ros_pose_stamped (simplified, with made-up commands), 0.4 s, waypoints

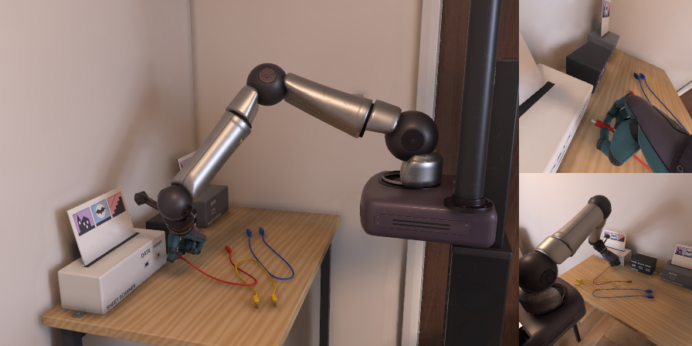R 609 123 31, 29 -1 -96, -3 -100 0, 0, tips 18 35 106, 19 56 108, 6 45 63, -10 43 56, -22 42 51. Base. Camera 8 1177 551, 33 -91 -24, -94 -33 -1
pose: {position: {x: 0.6092, y: 0.1227, z: 0.0306}, orientation: {x: 0.989, y: -0.017, z: 0.144, w: 0.004}}
gripper: {position: 0.0004}
thumb: {thumb_x: 0.0183, thumb_y: 0.0351, thumb_z: 0.1059}
index: {index_x: 0.0186, index_y: 0.0560, index_z: 0.1079}
middle: {middle_x: 0.0064, middle_y: 0.0451, middle_z: 0.0630}
ring: {ring_x: -0.0104, ring_y: 0.0430, ring_z: 0.0559}
little: {little_x: -0.0222, little_y: 0.0421, little_z: 0.0507}
base: {forward: 0.0000, left: 0.0000, turn_left: 0.000}

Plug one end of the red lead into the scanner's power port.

pose: {position: {x: 0.6286, y: 0.1231, z: 0.0295}, orientation: {x: 0.988, y: -0.024, z: 0.150, w: 0.005}}
gripper: {position: 0.0000}
thumb: {thumb_x: 0.0200, thumb_y: 0.0460, thumb_z: 0.1008}
index: {index_x: 0.0206, index_y: 0.0452, index_z: 0.1019}
middle: {middle_x: 0.0064, middle_y: 0.0448, middle_z: 0.0629}
ring: {ring_x: -0.0108, ring_y: 0.0424, ring_z: 0.0557}
little: {little_x: -0.0218, little_y: 0.0421, little_z: 0.0506}
base: {forward: -0.0001, left: 0.0001, turn_left: 0.000}
